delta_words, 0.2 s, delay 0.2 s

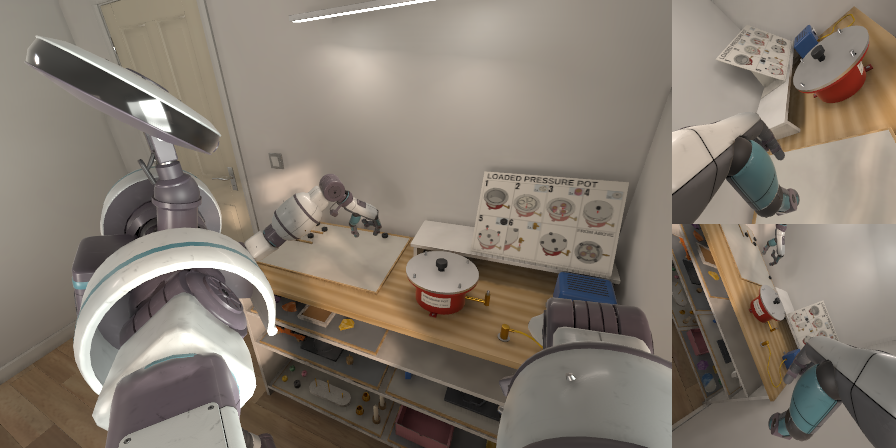R 338 503 357, 46 89 -5, 11 0 99, 34, tips 21 20 153, 21 96 155, 9 54 93. L 57 658 1156, -1 97 26, -100 -1 -1, 34, tips 22 -21 153, 22 -95 155, 8 -54 93. Base. Camera 1640, -5 46 88, 100 10 0

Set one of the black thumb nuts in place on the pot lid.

R tipaway 0t500500500i500500500m500500499 L left 73 down 16 away 73 tipnear 4 open 1t500500500i500500500m500500500 B500500500
